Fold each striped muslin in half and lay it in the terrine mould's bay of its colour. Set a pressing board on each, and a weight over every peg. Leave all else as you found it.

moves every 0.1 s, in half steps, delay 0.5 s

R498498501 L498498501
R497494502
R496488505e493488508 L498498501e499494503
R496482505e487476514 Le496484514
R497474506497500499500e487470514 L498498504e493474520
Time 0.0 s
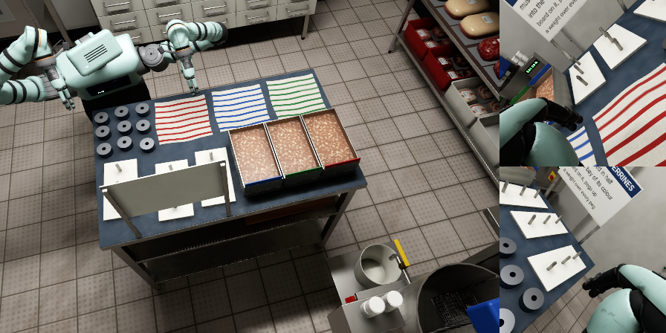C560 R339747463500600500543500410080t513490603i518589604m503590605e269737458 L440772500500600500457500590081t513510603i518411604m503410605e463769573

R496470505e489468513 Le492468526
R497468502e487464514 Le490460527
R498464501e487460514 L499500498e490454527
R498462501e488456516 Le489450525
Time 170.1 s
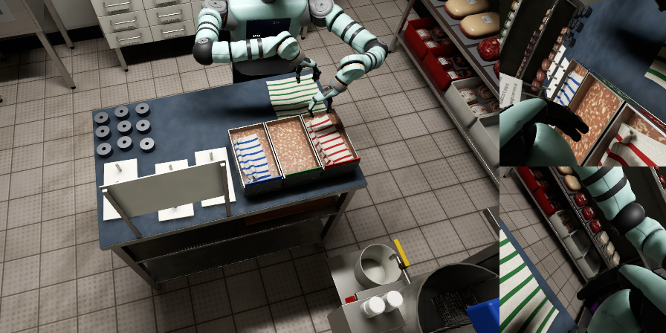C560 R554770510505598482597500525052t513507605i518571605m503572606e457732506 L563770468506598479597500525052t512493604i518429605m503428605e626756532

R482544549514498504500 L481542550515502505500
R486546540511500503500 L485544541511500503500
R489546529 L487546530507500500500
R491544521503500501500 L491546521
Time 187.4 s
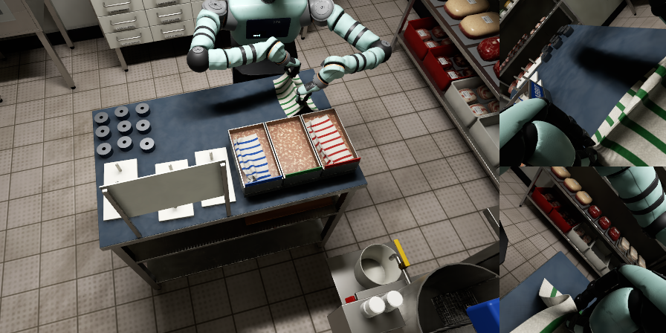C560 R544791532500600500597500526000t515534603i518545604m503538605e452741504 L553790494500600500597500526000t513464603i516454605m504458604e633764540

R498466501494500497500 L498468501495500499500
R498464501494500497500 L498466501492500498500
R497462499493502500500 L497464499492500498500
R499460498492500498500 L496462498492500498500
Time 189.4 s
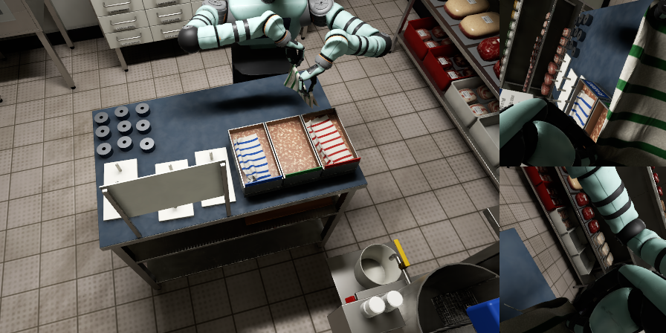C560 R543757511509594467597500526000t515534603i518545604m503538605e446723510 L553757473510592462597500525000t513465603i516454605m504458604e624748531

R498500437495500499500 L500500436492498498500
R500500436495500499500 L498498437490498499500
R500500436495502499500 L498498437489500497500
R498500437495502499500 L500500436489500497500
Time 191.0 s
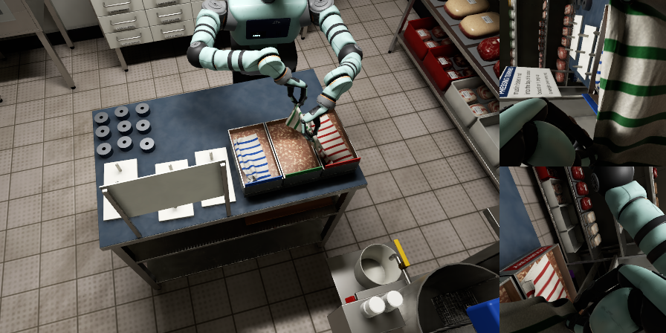C560 R543756463512588455597500526000t515534603i518545604m503538606e453736505 L552756425515581444597500525000t513465603i516454605m504458604e595747516

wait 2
R505498504 L505496504
R512498505 L511496503
R522498506499500498500 L520498502
R534498506500500496500 L527498503
R542500506 L533498502503498501500
R545500506501502497500e539500500 L539500500
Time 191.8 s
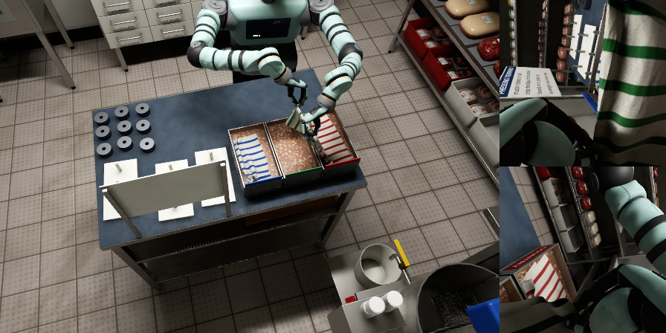C560 R543756463512588455597500526000t515534603i518545604m503538606e453736505 L552756425515581443597500525000t513465603i516454605m504458604e595747516

R547500505501502495500e542500501 L540500502
R547500505501500495500 L540500502
R542500506500500496500 L536500502503500501500
R536506507500500496500 L529504502
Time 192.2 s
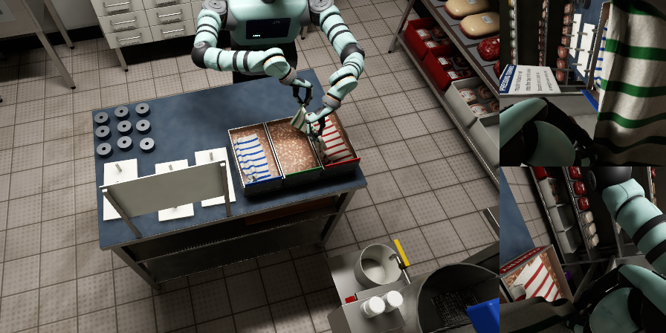C560 R550756463514588455597498526000t515534603i518545604m503538606e459736505 L558756425515582444597500526000t513465603i516454605m504458604e597747516

R526510506500500496500 L520508502
R515514505500500496500 L511512503
R507518505501500495500 L504516502502500499500
R503520505 L499518503
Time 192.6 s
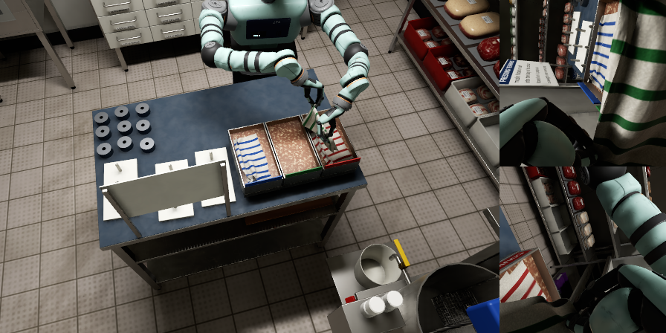C560 R560757463516588456597495525000t515534603i518545604m503538606e468736505 L567757425514582445597500526000t513465603i516454605m504458604e601747517

R499520505 L496518505
R494518506501500497500 L495516503501500502500
R490514503 L491512501
R484510500 L487508501
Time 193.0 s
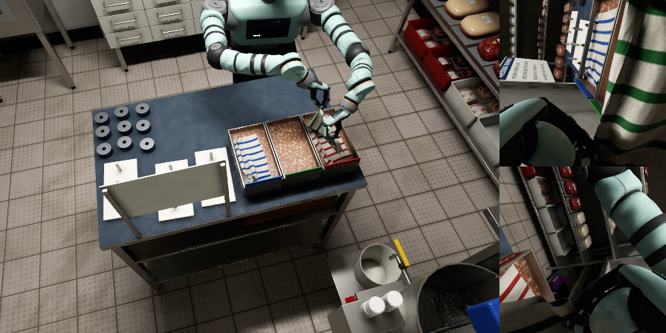C560 R565759463519588456596492525000t515534603i518545604m503538606e470738505 L570759425514583446597500526000t513465603i516454605m504458604e602749518

R479508500 L482506501499500498500
R477504500 L479504500
R476502498 L481502499
R476504498 L481502499498500501500
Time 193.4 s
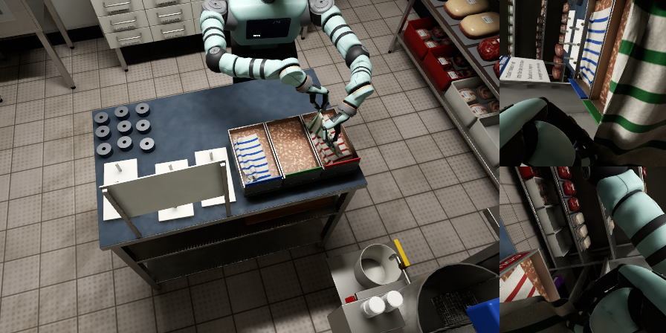C560 R564764463520588457596490525000t515534603i518545604m503538606e468742504 L570764424514583447597500526000t513465603i516454605m504458604e602751518

R476504498 L480504498497500499500
R476504498 L480504498
R476502498 L478502499
R473500497 L478502499497500499500
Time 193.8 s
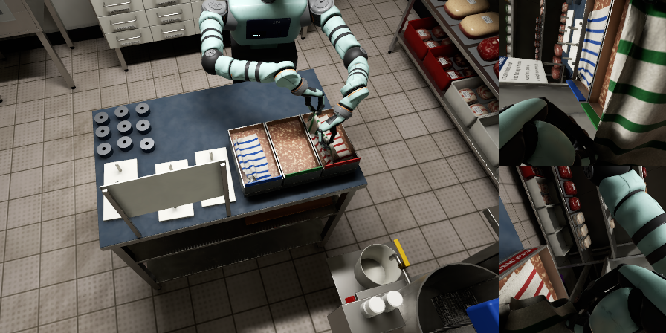C560 R560766462521588457596490525000t515534603i518545604m503538606e465744504 L567765424515583447597500526000t513465603i516454605m504458604e601752517

R473500497 L478500499
R473500497e479502500 L478500499
R473500497 L477502497
R475502496 L477504497497500499500
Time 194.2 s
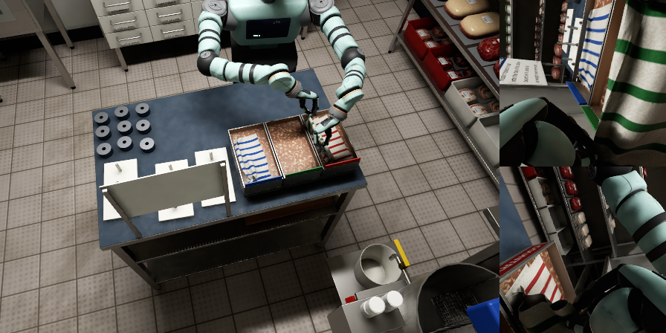C560 R554768461521588457596490525000t515534603i518545604m503538606e460746504 L562767423515583446597500526000t513465603i516454605m504458604e598753516

R475502496 L478502499
R476504498 L478504499
R476504498 L477506497497500499500
R476506498498500501500 L477508497
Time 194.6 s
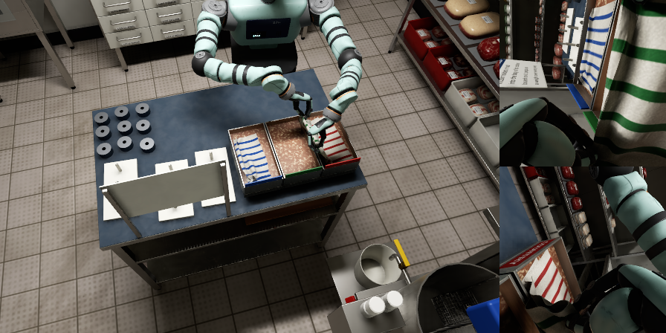C560 R549769459521588457596490525000t515534603i518545604m503538606e454746504 L557768421515582445597500526000t513465603i516454605m504458604e594753515

R476508498 L478508499496500500500
R477506497 L478508499m500503498
R480506498 L481508499497500499500
R481506499499500503500 L484506500
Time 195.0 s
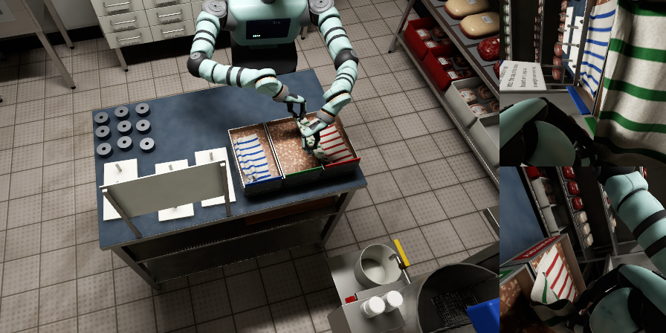C560 R543770458521588457596490525000t515534603i518545604m503538606e450748504 L552770420515581444597500526000t513465603i516454605m504458604e591753515

R487502501 L489504502
R492500502 L494500501
hold
hold
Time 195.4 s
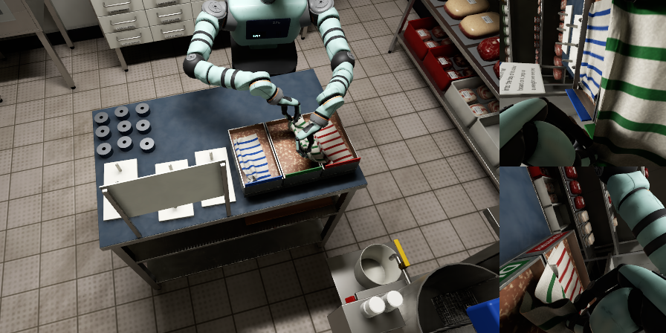C560 R538773456520588456596490525000t515534603i518545604m503538606e446749504 L548772419516580442597500526000t513465603i516454605m503458604e588755514

hold
hold
R503492505 L503494505
R508488507503500501500 L507490508
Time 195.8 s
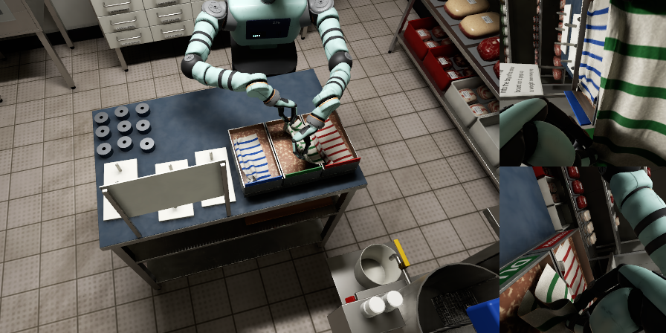C560 R536774456519588456596491525000t515534603i518545604m503538606e445750505 L546773418516580442597500526000t513465603i516454605m503458604e587755514

R514480508504500502500 L514482508
R521474509504500502500 L521476509
R527468510506500503500 L525470511
R530464513508500502500 L527470515
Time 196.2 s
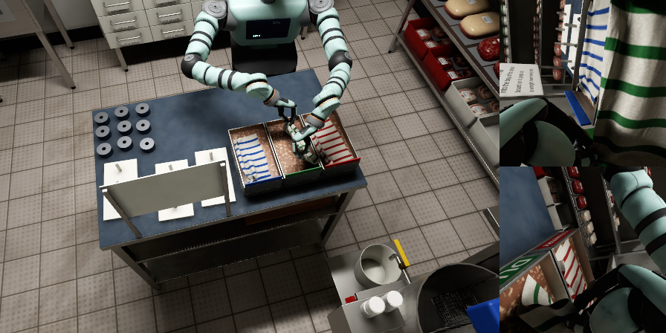C560 R537773456519588456596491525000t515534603i518545604m503538606e445750505 L546773418516580442597500526000t513465603i516454605m503458604e587755514

R530464513508500502500 L529468514501502502500
R530466513507500505500 L528468512
R533470513506500503500 L530472513503500501500
R539474515508500502500 L533476513
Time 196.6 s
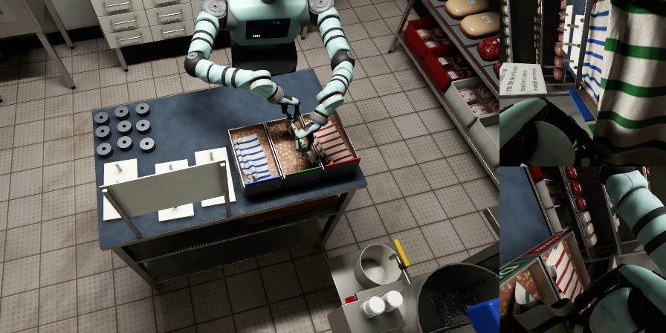C560 R540770457518589459596492525000t515534603i518545604m503538606e449747504 L549769419516580442597500526000t513465603i516454605m503458604e589754514

R543478514508500502500 L535480512503500501500
R545482513508500502500i498490496 L538482513505500501500
R545482513507500500500 L538482513
R543484514505500501500t500513495 L535486512503500501500
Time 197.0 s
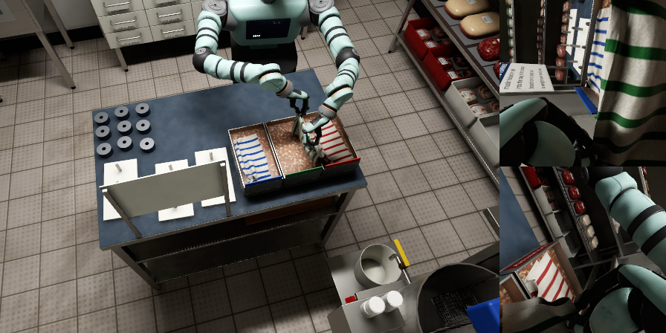C560 R548762459515593465597493525000t515534603i518545604m503538606e459741504 L556762422515581443597500525000t513465603i516454605m503458604e594751515

R536492514505500501500 L530492513504500500500
R530498513506500499500i500489496 L525496511
R521506509506500499500t501514494 L518504508503500501500
R515514505503500498500 L515510505
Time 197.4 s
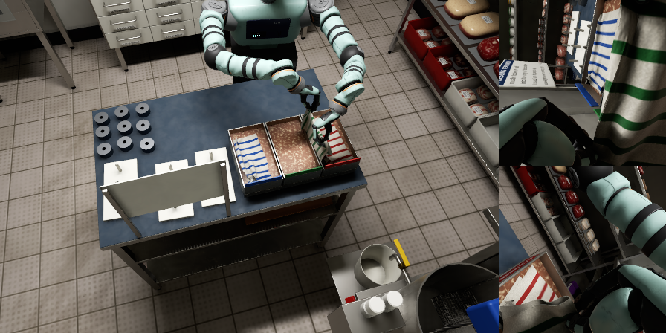C560 R556759461514595471597493525000t514534603i517545604m503538606e468738505 L563759423514582445597501525000t513465603i516454605m503458604e597749516

R509518504503500498500i499489495 L511512503
R505518504503500498500 L506514503
R499516503502500496500e502510499 L500514504502500499500
R492516502 L495514503
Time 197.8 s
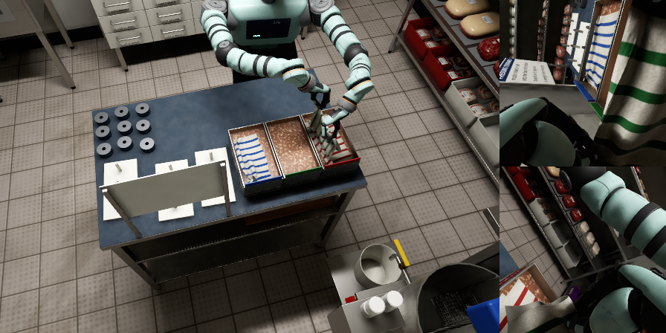C560 R564759463514596476597492525000t514534603i517544605m503538606e478737507 L569758425514584447597500525000t513465603i516454605m503458604e600749517

R485514502501500497500 L489512502
R481514499501500497500 L487512501
R478514499501500497500 L487512501
R478512499501500497500 L487512501
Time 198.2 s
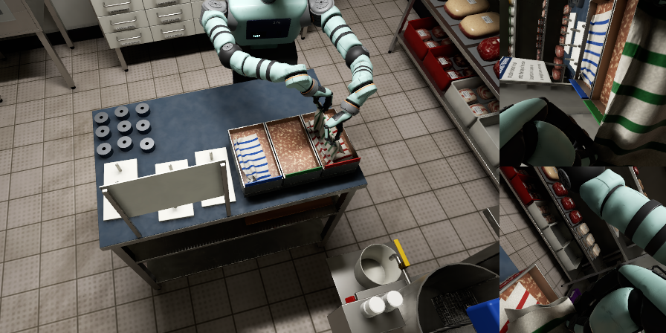C560 R567763464515597479596490525000t514534603i518544605m503538606e481739507 L572762425513584448597500525000t513465603i516454605m503458604e602751518

R478510499501500497500 L486510499
R478510499 L483508498
R476510498 L481508499498500501500
R476508498 L479508500
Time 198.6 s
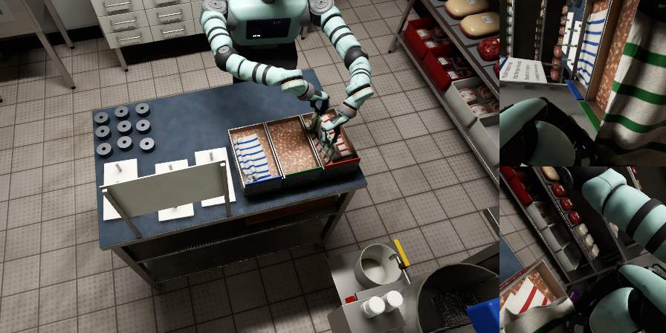C560 R563768463517596480596488525000t514534603i518544605m503538605e476743506 L570766425514584448597500525000t513465603i516454605m503458604e602753518

R476506498 L479506500
R473506497 L481506499
R473508497 L478506499497500499500
R475508496 L478506499
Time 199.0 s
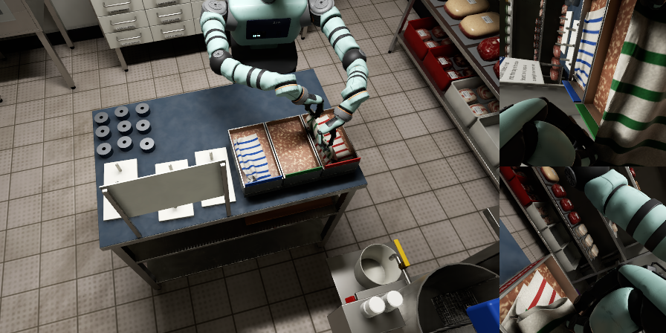C560 R559771461519596480596486524000t514534603i518544605m503538605e471745504 L566769424513584448597500525000t513465603i516454605m503458604e600755517

R476508498 L478508499
R476506498 L478508499497500499500
R475506496 L478508499
R476508498 L477508500497500499500
